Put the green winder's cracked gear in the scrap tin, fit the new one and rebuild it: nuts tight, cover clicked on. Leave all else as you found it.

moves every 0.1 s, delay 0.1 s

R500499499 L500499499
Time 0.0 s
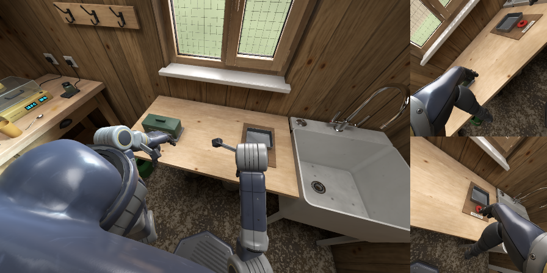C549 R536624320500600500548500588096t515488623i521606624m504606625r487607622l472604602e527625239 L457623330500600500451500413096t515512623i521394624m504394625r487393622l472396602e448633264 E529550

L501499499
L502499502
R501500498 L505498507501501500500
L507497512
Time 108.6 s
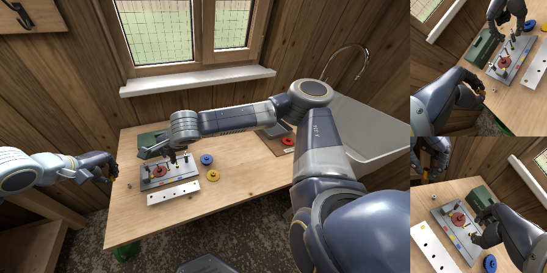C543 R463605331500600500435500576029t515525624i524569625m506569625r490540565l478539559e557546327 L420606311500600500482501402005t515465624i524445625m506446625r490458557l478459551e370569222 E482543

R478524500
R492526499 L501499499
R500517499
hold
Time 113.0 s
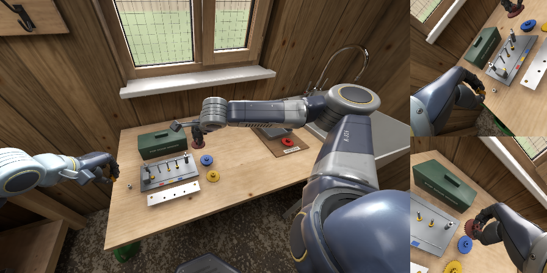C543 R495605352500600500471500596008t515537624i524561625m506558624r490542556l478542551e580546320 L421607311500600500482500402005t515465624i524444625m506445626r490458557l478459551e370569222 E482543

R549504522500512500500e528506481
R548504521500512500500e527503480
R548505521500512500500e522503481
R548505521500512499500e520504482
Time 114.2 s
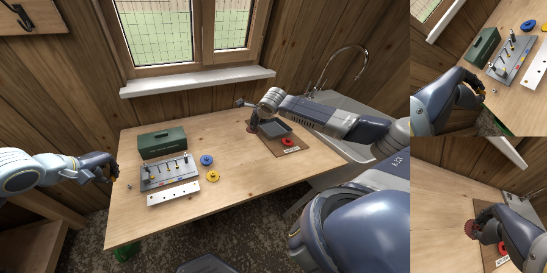C543 R560611382500600500527500596008t514537624i524561625m506558624r490543556l478542551e606554298 L421607311500600500482500402005t515465624i524444625m506446625r490458557l478459551e370569222 E482543

R548504521500512500500e501503499
R547504521501512500500e499505502
R545504520501512500500e497506505
R542504519500511499500e494505509
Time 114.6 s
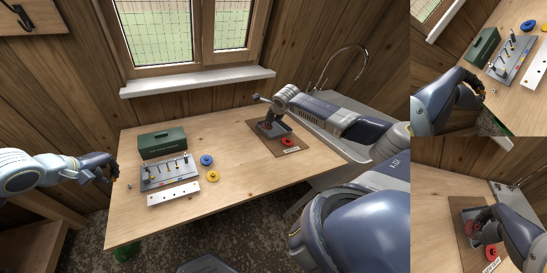C543 R578613391499600500543500590008t514537624i524561625m506558624r490543556l478542551e606556297 L421607311500600500482500402005t515465624i524444625m506446625r490458557l478459551e370569222 E482543

R532502514500508499500e494504509
R520501509501505500500e496504506
R510500503
R502499500501501499500t503510497i497490497m501498500
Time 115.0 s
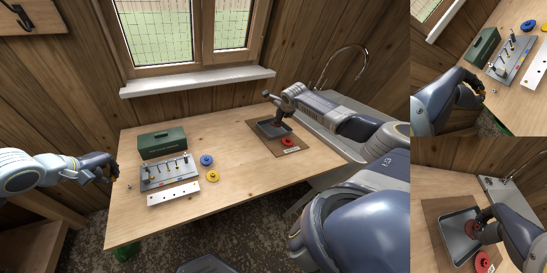C543 R594615398499600500554500584008t514537624i524561625m506558624r490543556l478542551e604558300 L420607311500600500482500402005t515465624i524444625m506446625r490458557l478459551e370569222 E482543

hold
hold
hold
hold
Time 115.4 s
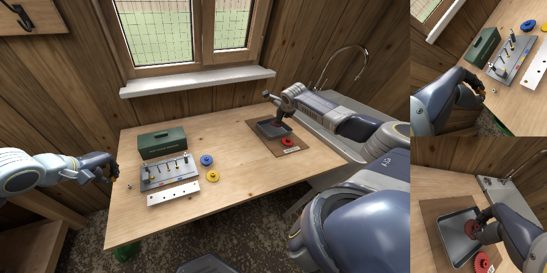C543 R594615398500600501555499584008t515536624i523561625m507558625r490543556l478542551e604558300 L421607311500600500482500402005t515465624i524444625m506446625r490458557l478459551e370569222 E482543

hold
R499498498
R498498498
hold
hold
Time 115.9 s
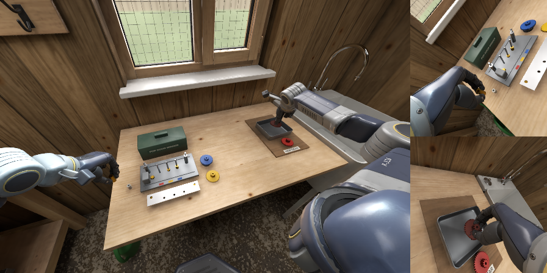C543 R593615398500600501555499584008t515536624i523561625m507558625r490543556l478542551e604558300 L420607311500600500482500402005t515465624i524444625m506446625r490458557l478459551e370569222 E482543

hold
R497514496
R495528494
R497527495e499512502
R499519498e498507503
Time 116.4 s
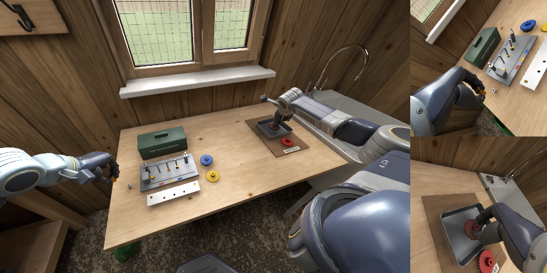C543 R592621397500600500555499584008t515536624i523561625m507558625r490543556l478542551e605562300 L421607311500600500482500402005t515465624i524444625m506446625r490458557l478459551e370569222 E482543

R500509499
hold
hold
hold
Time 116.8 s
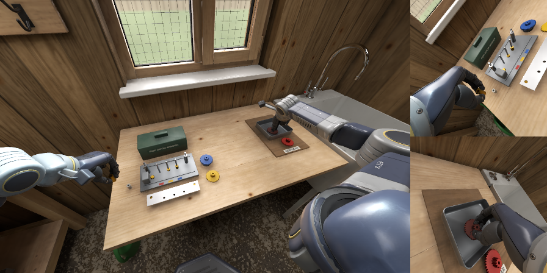C543 R592626396500600501555499584008t515536624i523561625m507557625r490543556l478542551e605563300 L421607311500600500482500402005t515465624i524444625m506446625r490458557l478459551e370569222 E482543

R499500499t501508497i499493497m500499499
Rt500503499i500498499m500499500
Rt500499500i500501500m500501500
R500496499t500498500i500502500m500503500
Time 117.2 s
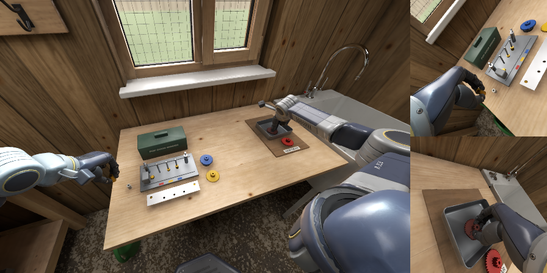C543 R592627397500600501555499584009t515535624i523561625m507557624r490543556l478542551e604563300 L420607311500600500482500402005t515465624i524444625m506446625r490458557l478459551e370569222 E482543

R500483499t500497500i499503500m500504500
R501470496t500496500i499504500m500505500
R507470486t500492500i500508500m500509500r500500503l501498502
R513478474t500492500i501505500r500499504l500499503e515485476
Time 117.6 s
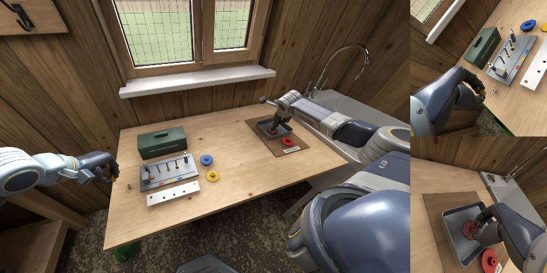C543 R592620396500600501555499584016t515532624i523565625m507561625r490543556l478542551e605560299 L420607311500600500482500402005t515465624i524444625m506446625r490458557l478459551e370569222 E482543

R518494464m500506501r500498507l501498506
R521509460499500501500m500502501r500499504l500499505
R518513465r500501504l500499502
R513510473r500500502l500500502e510502475
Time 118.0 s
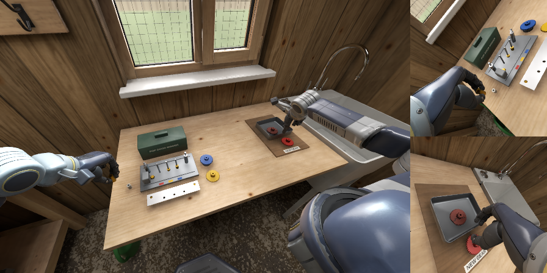C543 R600617382500600500555500584030t515525624i524570625m507569625r490541562l479539557e613558285 L421606311500600500482500402005t515465624i524444625m506446625r490458557l478459551e370569222 E482543

R507505485r500500502
hold
Rr500499501l501500501
Rr500499501l501500501
